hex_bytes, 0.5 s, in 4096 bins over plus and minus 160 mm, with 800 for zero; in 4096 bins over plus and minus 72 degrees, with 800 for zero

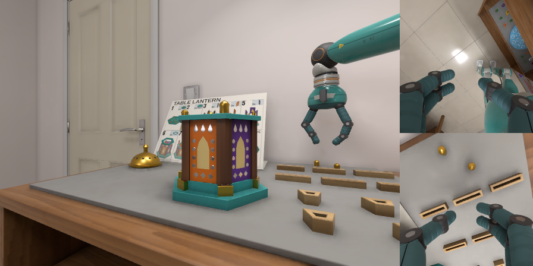R 356 17 495, 0 100 -1, 71 0 -70, 30, tips 0 -24 145, 12 23 146, -12 23 147. L -389 -113 -17, 0 100 0, 91 0 42, 35, tips 0 27 145, 12 -25 146, -12 -25 146. Base. Head -25 0. Camera 123, 0 0 100, 100 0 0

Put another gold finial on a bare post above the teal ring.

B478C6A287FD7FD72FC2E800800800800800800800800800800800800800800800B76800800800800800800800800800800800800800800
